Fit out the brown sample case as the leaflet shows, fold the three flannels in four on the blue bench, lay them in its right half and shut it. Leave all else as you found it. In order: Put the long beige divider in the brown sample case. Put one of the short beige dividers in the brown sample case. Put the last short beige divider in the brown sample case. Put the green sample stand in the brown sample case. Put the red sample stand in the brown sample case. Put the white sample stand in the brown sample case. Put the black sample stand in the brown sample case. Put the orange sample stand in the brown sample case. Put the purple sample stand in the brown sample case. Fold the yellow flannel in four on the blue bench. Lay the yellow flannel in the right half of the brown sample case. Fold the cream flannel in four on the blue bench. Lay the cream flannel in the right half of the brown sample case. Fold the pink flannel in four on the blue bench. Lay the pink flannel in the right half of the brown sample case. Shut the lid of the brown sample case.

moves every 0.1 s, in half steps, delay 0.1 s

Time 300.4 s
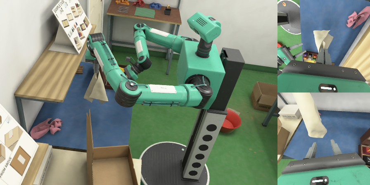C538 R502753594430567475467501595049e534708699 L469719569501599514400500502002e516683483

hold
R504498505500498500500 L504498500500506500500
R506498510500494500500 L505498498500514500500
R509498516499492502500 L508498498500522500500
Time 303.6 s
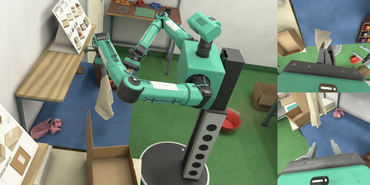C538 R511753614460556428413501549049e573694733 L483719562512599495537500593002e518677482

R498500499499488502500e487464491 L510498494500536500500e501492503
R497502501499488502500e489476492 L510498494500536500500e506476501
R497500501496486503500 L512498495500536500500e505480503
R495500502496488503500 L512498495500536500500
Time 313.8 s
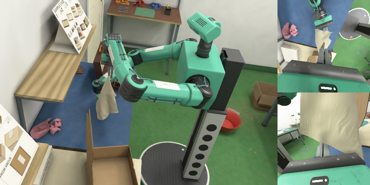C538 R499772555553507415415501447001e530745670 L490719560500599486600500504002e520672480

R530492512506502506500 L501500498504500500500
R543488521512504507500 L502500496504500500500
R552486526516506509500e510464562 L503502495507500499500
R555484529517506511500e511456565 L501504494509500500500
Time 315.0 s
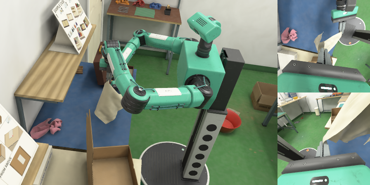C538 R516765573535544417408501461001e535720699 L489723555500600503600500503002e524679469

R495484538520510506500 L499508493509500500500
R495486538521510507500e507432517 L500510491509502500500
R494484536521510507500e506430514 L500510491509502500500
R492482532521510507500e508434511 L501510489509502500500
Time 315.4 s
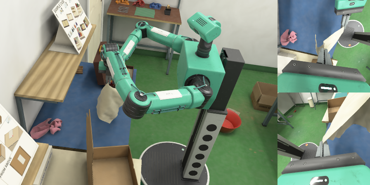C538 R514762581527558423405501468001e537706704 L489725554500600510600500502002e526682465

R491484529520510509500e505438503 L501510489509502500500e510512481
R488484526520510509500e504434497 L502510492509502500500
R488482523520510506500 L502510492509502500500
R489482517520510504500 L501514489509504500500
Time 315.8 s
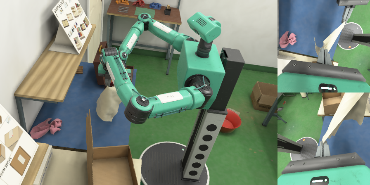C538 R512758588516571432403500477001e539688705 L489728552500598517600500501002e529686459

R487480511520510504500 L501512489509504500500
R486480509521510502500 L503512490509502500500
R486478509521510502500 L503512490509502500500
R485478510523510503500 L503512490509502500500
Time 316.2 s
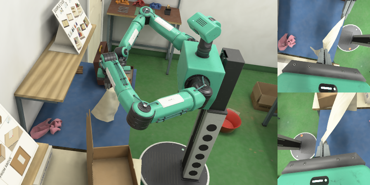C538 R509755590511580441401501483001e539678702 L488731550500597523600500499002e531689456

R487478511523510503500 L505514491510502499500
R485476510521510502500 L506514492509502500500
R485476510522510501500 L507514490509502500500
R484476512522510501500 L510514490509502500500
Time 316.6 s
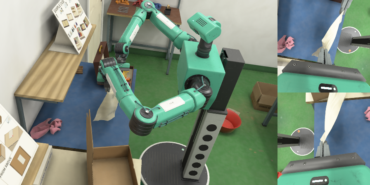C538 R505750592505589454400501491001e539665695 L489734548500595530600500498002e534693452

R484476512521510502500 L514514491507502499500
R484474509521510502500 L516516491507502499500
R483474511520510501500e500458457 L516516491507502499500
R485476510520510501500 L516514491507502499500
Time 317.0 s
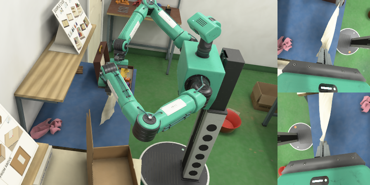C538 R501745594501595469400501499001e539655687 L492738545501593536600500496002e538696447

R485476510520508501500 L516514491507502499500
R489480508515506501500 L513512493506502501500
R492486507511506501500 L509508496504502500500
R497492505
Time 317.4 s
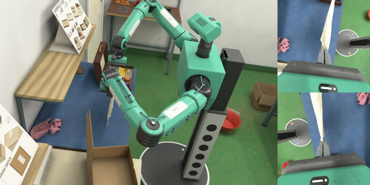C538 R498741596499598482400500505001e541647679 L494741543502591541600500495002e542700443

R500496504 L504500500
hold
hold
hold
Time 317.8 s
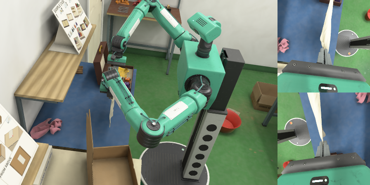C538 R497740596499598483400500505001e541646679 L495742543502591541600500495002e543700442

hold
L501496503
R503500504 L502496505
hold
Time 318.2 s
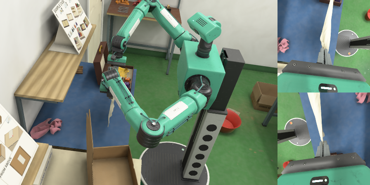C538 R497741596499598483400500505001e541646679 L494741543502591541600500495002e542700443

hold
hold
hold
hold
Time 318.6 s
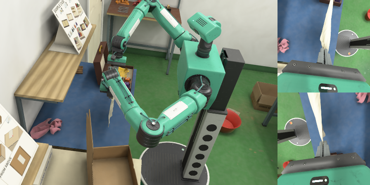C538 R497741596499598483400500505001e541647679 L494741544502591541600500495002e542700443

hold
hold
hold
R499504502502500501500 L499506502499500502500
R495512502 L495514502496500503500
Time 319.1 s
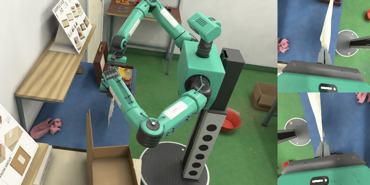C538 R497741596499599483400500505001e540647678 L494741544502591541600500495002e542700443

R489522503503500504500 L490524501495500504500
R485528503504500505500 L486528501495500504500e492502507
R482532504504500505500 L481532501497500505500
R479532505503500504500 L478530502497498505500
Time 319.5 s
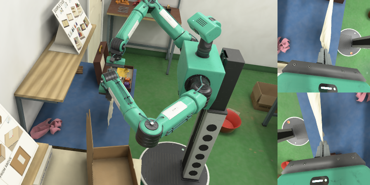C538 R495745597497599485400498505001e538648676 L492746544500592538600502494002e541701444

R478530504501500503500 L478530504
R473528504500500504500e480532496 L475528505500500504500
R471528503500500504500e476544503 L471528503
R470528504e478542504 L471526503
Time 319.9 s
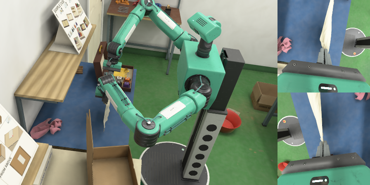C538 R489752597495599486400495505001e535652674 L486753544497593538600505495002e539703446

R470526504501500503500e480532494 L469526504500500504500
R470526504500500504500 L469526504
R470526504500500504500 L470524502
R469524504 L470524502500500504500
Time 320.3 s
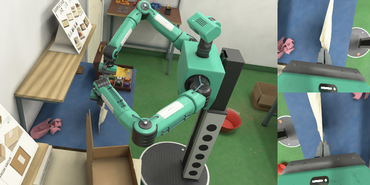C538 R482758597493599486400493505001e531659674 L479759544495593538600507495002e537706448

R469526504501502503500 L469526504
R470526504500500504500e482538495 L469526504
R473526504500500504500e482548504 L470526502499500502500
R470526504e483546502 L471524503500500504500
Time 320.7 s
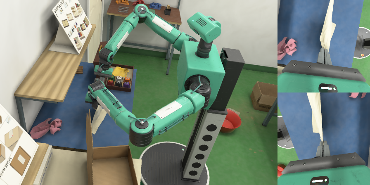C538 R475764598491599487400491505001e527665672 L472765544494592538599509495002e534709451

R470526504501500503500 L470524504
R471526503500500504500 L471526503
R471526503 L470526502500500504500
R470526504 L470524502
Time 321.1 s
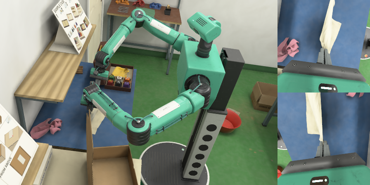C538 R468770598489598487401489505001e524673671 L466772545493592538599510495002e531712455

R470526504501500503500 L470526504e482508525
R470524504500500504500 L471526503499500502500
R473524504 L471522503500500504500
R476520503501500503500 L474520502
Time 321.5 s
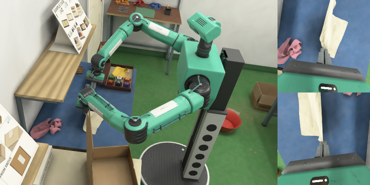C538 R460777599487598487401487505001e522680668 L458778545491592538599512494002e528714459

R480516503501500503500 L479516500
R486510504 L487512502499498502500
R495506502 L495506502
L500500500499500502500
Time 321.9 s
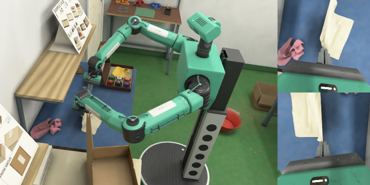C538 R456781599486598487401487505001e521683667 L454782545489592538599514495002e527716461

hold
hold
hold
hold
R501498503499502502500 L496504503498502499500
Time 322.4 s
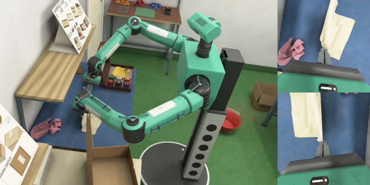C538 R456781599486598487401486505001e520684667 L453782545489592538599514495002e527716462

R502500501499506502500 L489512503498504499500
R499502502500508500500 L479522505497506501500
R496504498500510500500 L475528505497506501500
R496506498500512500500 L470534504496508500500
